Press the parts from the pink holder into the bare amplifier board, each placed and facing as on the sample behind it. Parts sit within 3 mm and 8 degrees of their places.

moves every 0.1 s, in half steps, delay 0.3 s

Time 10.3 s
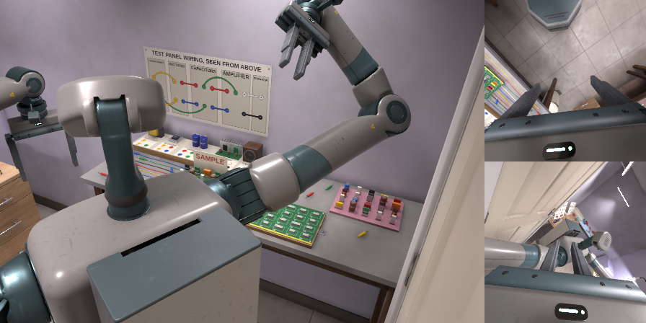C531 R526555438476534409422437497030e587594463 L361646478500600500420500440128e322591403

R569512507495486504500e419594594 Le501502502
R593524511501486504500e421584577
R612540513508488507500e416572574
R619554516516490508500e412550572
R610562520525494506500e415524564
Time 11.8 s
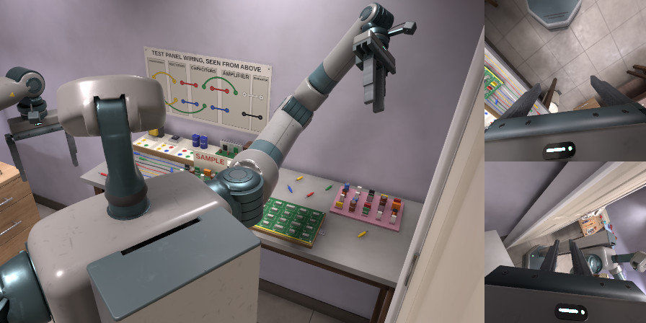C531 R577581449484557420428437469030e537608508 L361646479500600500420500440128e322590403

R575598550545518495500e516404465
R572600556542520492500e519410462
R567600559539522492500e523416459
R563602565535526490500e527424456
R559604568531528488500e527434456
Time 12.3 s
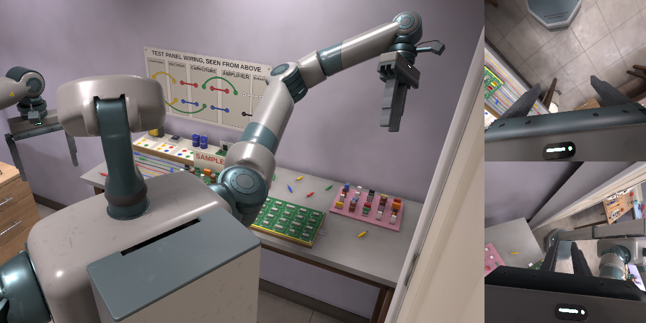C531 R592599459478578441424449460030e532584505 L361646478500600500420500440128e322590403

R555606574527530486500e528444458
R551606577526532485500e528470471
R546606581523534484500e527504489
R541606582520534484500e524530504
R537606583515536483500
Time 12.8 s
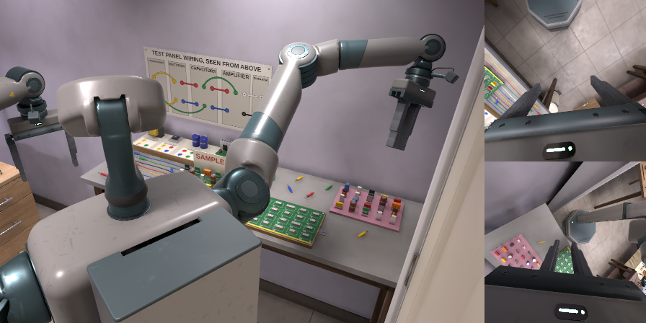C531 R604618471476590463415462463030e538569496 L361646478500600500420500440128e322590403

R534604585515538483500
R530602583512538483500
R527600583510540484500
R523598584509540483500
R521598585508540484500
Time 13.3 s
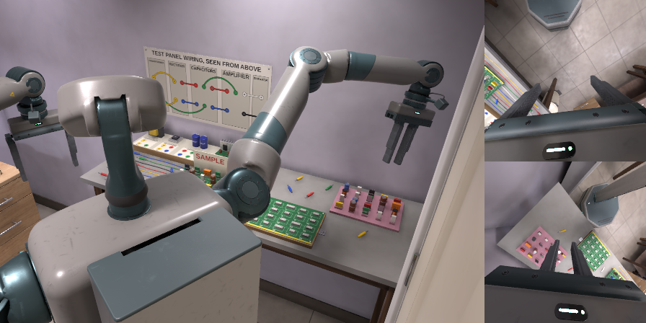C531 R613642490480596482404477483030e543573496 L361646478500600500420500440128e322590403

R519596589508540484500
R518596588508542484500
R516598589508542484500
R514594586508542484500
R510586581506540485500
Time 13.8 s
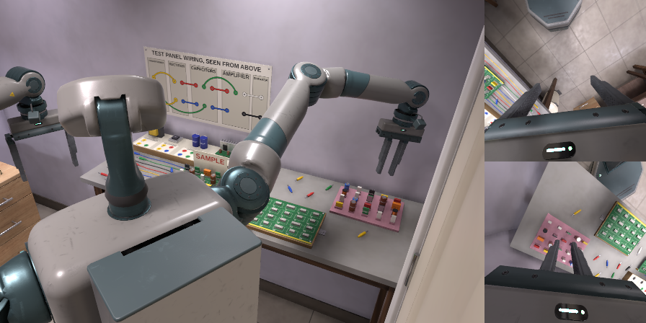C531 R618663508488599492401488509030e544585500 L361646478500600500420500440128e322590403

R509574569506534488500
R508556555505526491500
R507540538505518493500
R503520520
R501508507503506498500
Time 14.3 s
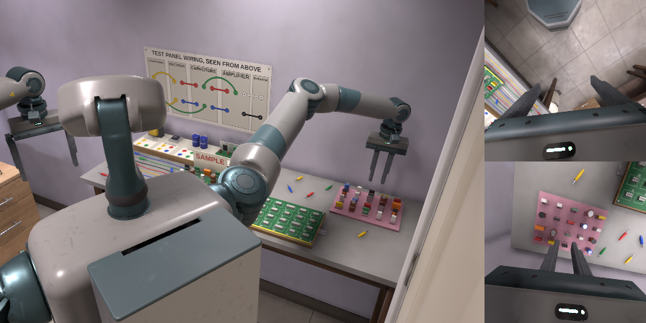C531 R621683526497600498407498537030e544597504 L361646478500600500420500440128e322590403

R500500500502502499500
hold
hold
hold
hold
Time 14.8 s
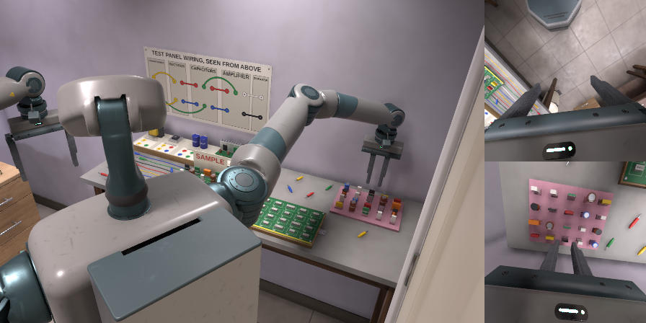C531 R622688531500600500410500544030e544601504 L361646478500600500420500440128e322590403

hold
R499494498
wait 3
R499508496
R501520494
R501542494
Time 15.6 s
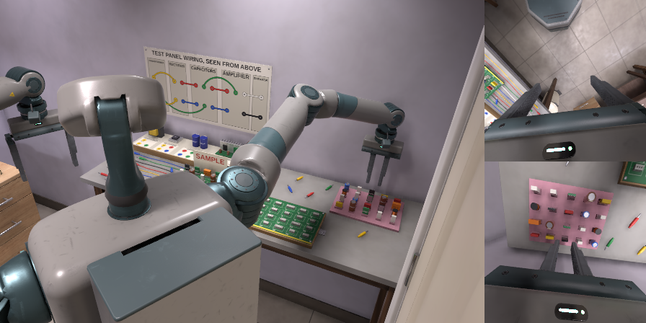C531 R622688532500600500410500544030e544601504 L361646478500600500420500440128e322590403

R502556496
R500558497
R500546497
R500528497
R499514498
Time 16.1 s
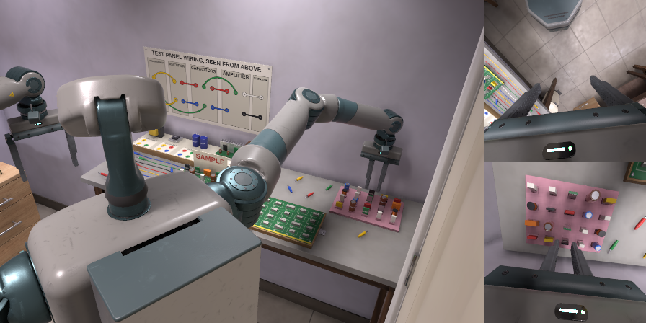C531 R622695531500600500410500544030e545604504 L361646478500600500420500440128e322590403

hold
hold
hold
R500496497500502500470
hold
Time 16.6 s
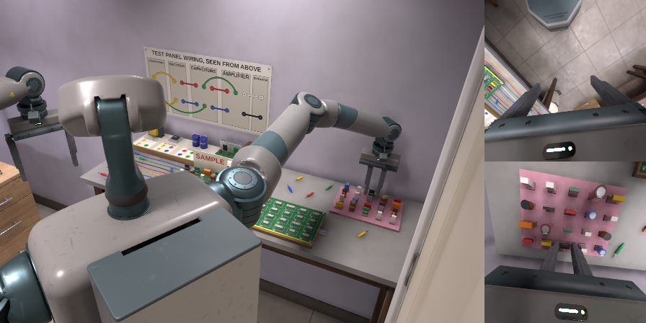C531 R622701531500600500410500544030e546607504 L361646478500600500420500440128e322590403

hold
hold
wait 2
R500484497
R500470497
R499446498
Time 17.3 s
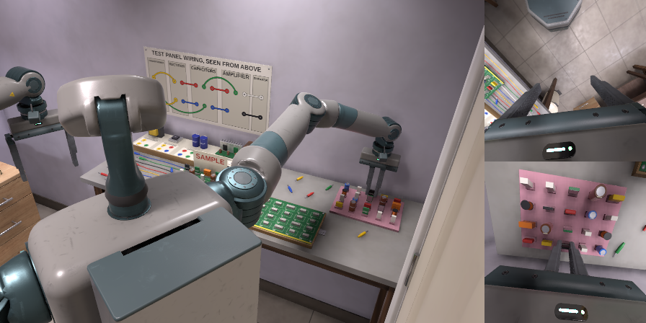C531 R622700531500600500411500545019e546608504 L361646478500600500420500440128e322590403

R495428497
R485420497e478454504
R468428492
R437444491500498500500
R409462488
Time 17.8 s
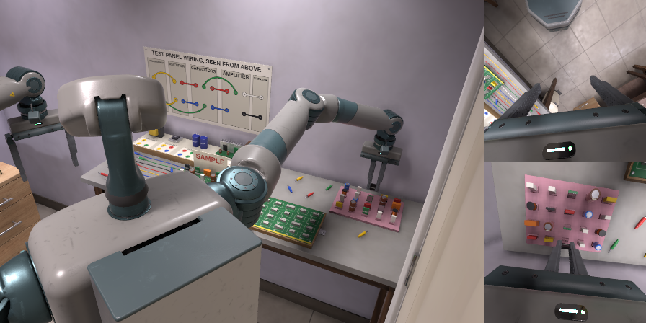C531 R622692531500600500411500545019e545604504 L361646478500600500420500440128e322590403

R382476486
R366488485
R360494483
R357498483
R357498480
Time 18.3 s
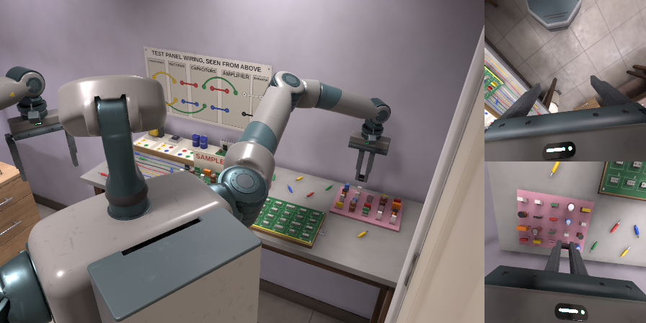C531 R607683530500600501410500544019e530593508 L361646478500600500420500440128e322590403

R356498481
R357498483e369476496
R357498483e369476489
R357498483e371478482
R357496483498498501500
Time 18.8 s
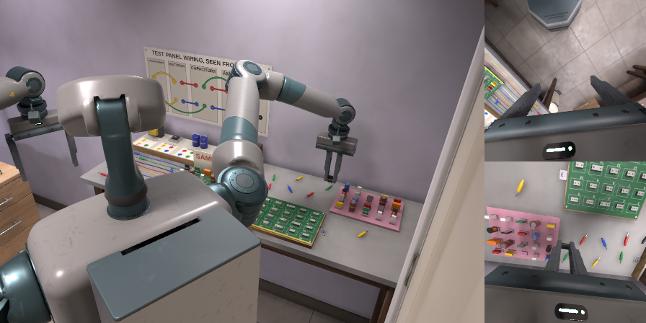C531 R578683527500600501410500544019e502586512 L361646478500600500420500440128e322590403

R357496483
R358496484
R365498484
R375498484e387494457
R398500486e411494461
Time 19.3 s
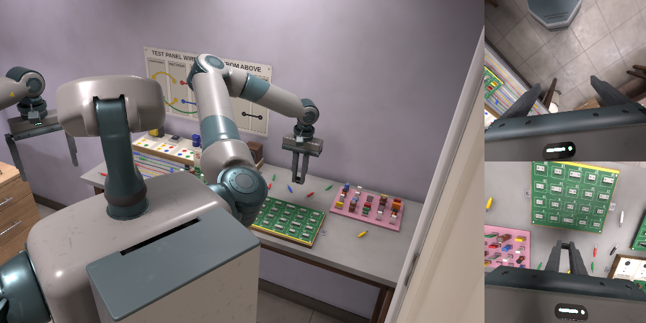C531 R548683524500600500410500544019e475581508 L361646478500600500420500440128e322590403

R423506489
R454522493
R476542496
R493556498
R499558498
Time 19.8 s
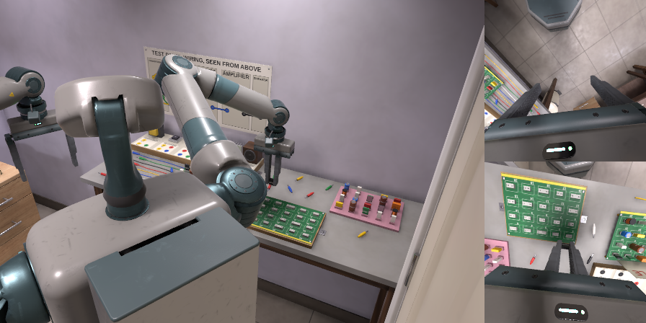C531 R526683522500600500410500543019e454580500 L361646478500600500420500440128e322590403

R500542497
R500522497
hold
hold
hold
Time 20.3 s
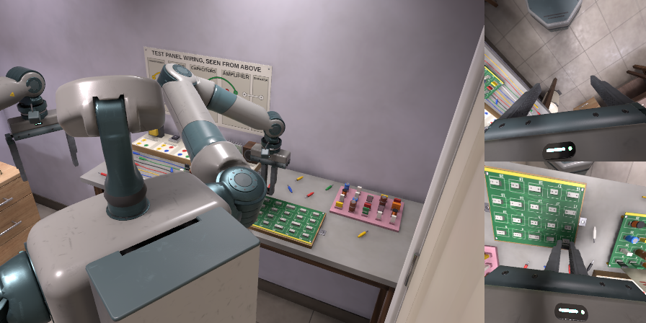C531 R524694522500600500410500544019e452587501 L361646479500600500420500440128e322590403

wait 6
R499502498
R497508500
R497512500
R499512498
R498514497
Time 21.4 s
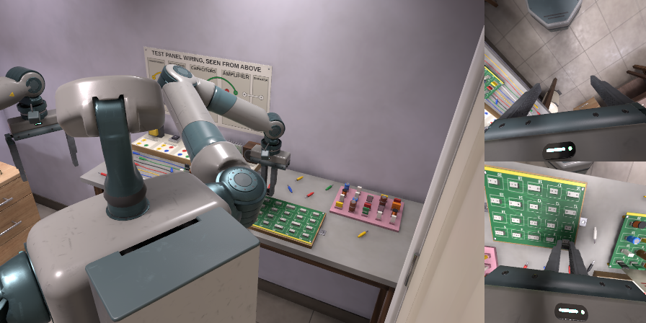C531 R524695522500600500410500543019e452587502 L361646478500600500420500440128e322590403

R498516497
R498524497
R498528497
R496524495
hold
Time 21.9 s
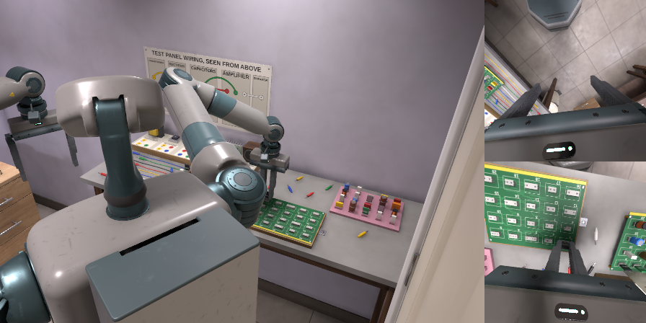C531 R524698522500600500410500543019e452590502 L361646478500600500420500440128e322590403

hold
hold
R498508497
R499500496498500501514e503496500
hold
R502494499
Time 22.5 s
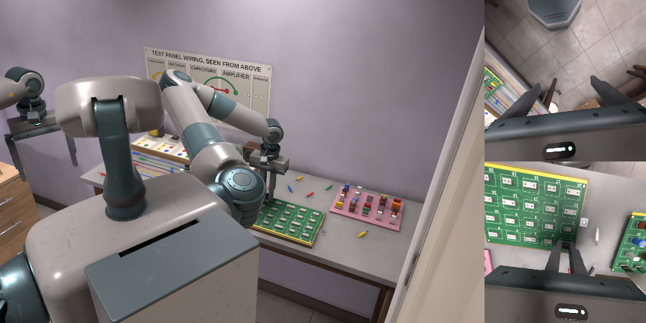C531 R524699522500600501410500543019e452591503 L361646478500600500420500440128e322590403

R500492497
R500488497
R500470497
R500446497
R509428495
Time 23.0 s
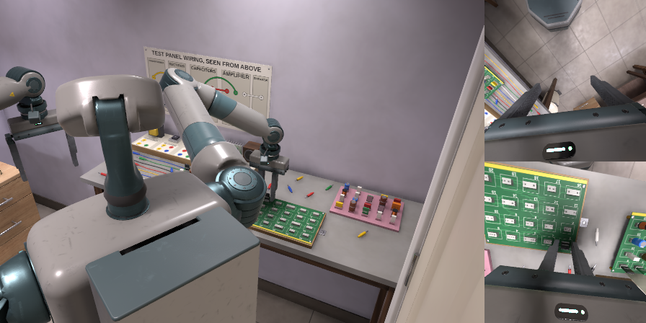C531 R524699522500600500410500543033e453590503 L361646478500600500420500440128e322590403

R522426493500500500497
R552440485
R581460480
R610480475e592486532
R632492470
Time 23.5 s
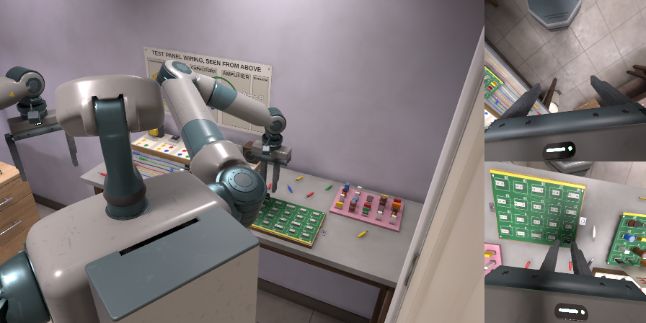C531 R526688522500600500410500543030e453584501 L361646478500600500420500440128e322590403

R643496469
R646498466
R645498468
R644498466502502499500
R644496466e631512511
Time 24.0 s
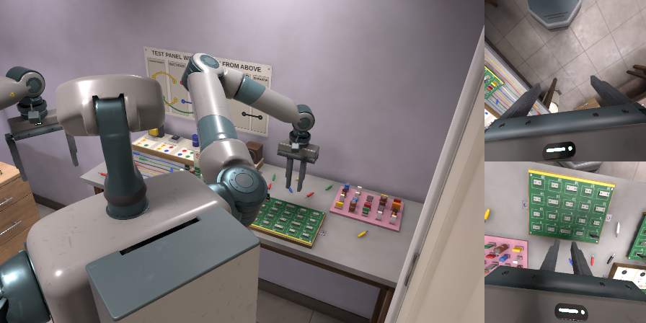C531 R550685517499600500410499543030e472581507 L361646478500600500420500440128e322590403

R646498466e633514505
R646498466e634518499
R644500466e630524494
R635512468e622532490
R625522471e613538488
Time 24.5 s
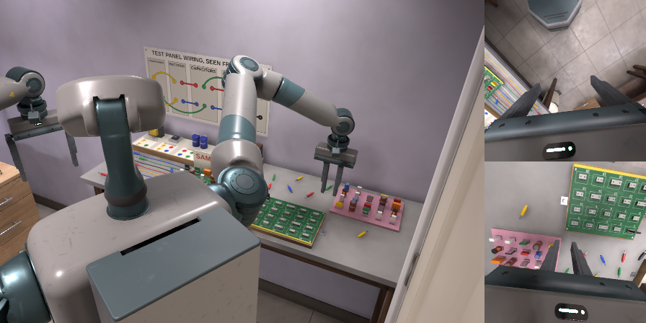C531 R579685511499600500410499544030e500583511 L361646478500600500420500440128e322590403

R600528475e591534487
R575522482
R543512489
R519504495
hold
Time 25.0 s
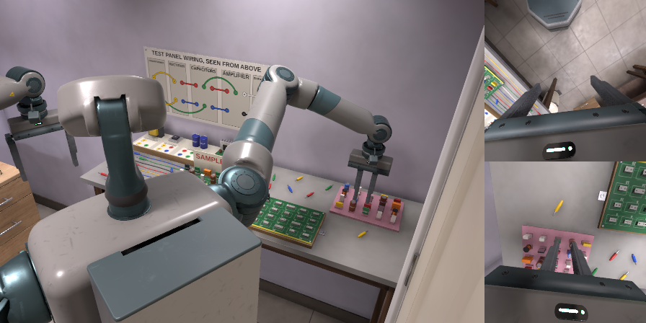C531 R605689505499600500410499544030e525589509 L361646478500600500420500440128e322590403

R500498497
hold
hold
R500524497
R500550497499502498500
R500560497
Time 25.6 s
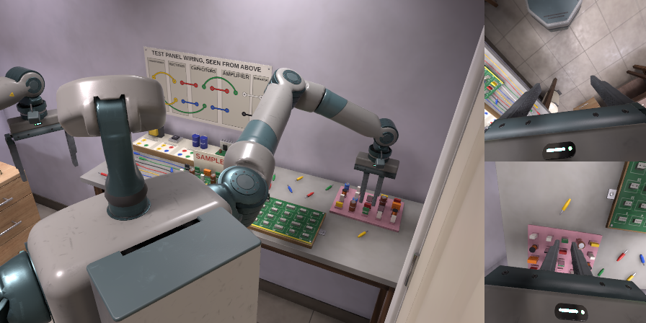C531 R609690504500600500410500544030e531591507 L361646478500600500420500440128e322590403

R500550497
R500530497
R500514497
hold
hold
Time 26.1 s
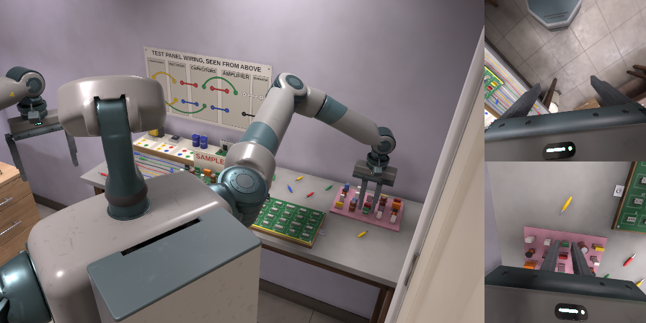C531 R609698504500600500411500545030e532595508 L361646479500600500420500440128e322590403

hold
R500498497501500502470
hold
R499498496
hold
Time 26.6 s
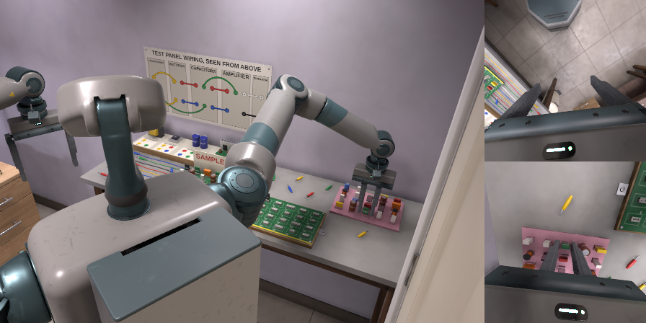C531 R609700504500600500411500545027e533596508 L361646478500600500420500440128e322590403

hold
R499498498
hold
hold
hold
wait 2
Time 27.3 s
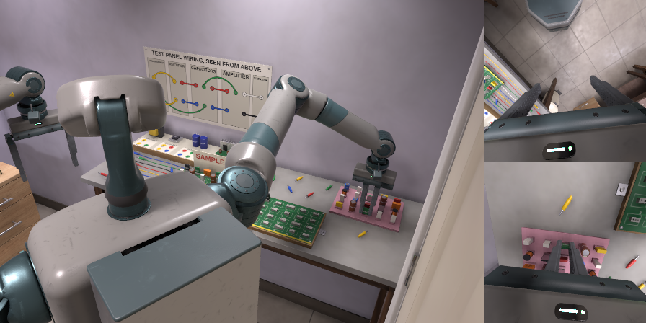C531 R609700504500600500411500545019e533596508 L361646478500600500420500440128e322590403

R499500498
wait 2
R499486498
R499472498
R500446497
R498426497
R487420500
R470428503
R438444508
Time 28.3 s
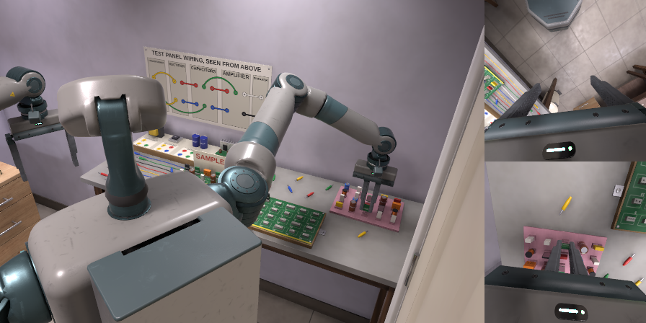C531 R609696504500600500411500545019e532594508 L361646479500600500420500440128e322590403

R407458512
R381474517500498500500
R365486519
R359494522e368478507
R358498520e366480501
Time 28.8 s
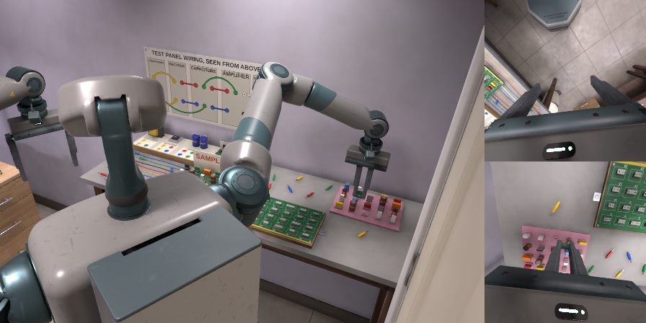C531 R598684506500600501411500545019e521587509 L361646478500600500420500440128e322590403

R358498520e364484495
R358498520e365488489
R356498521e364492482
R359498522498498501500e366494475
R364498521
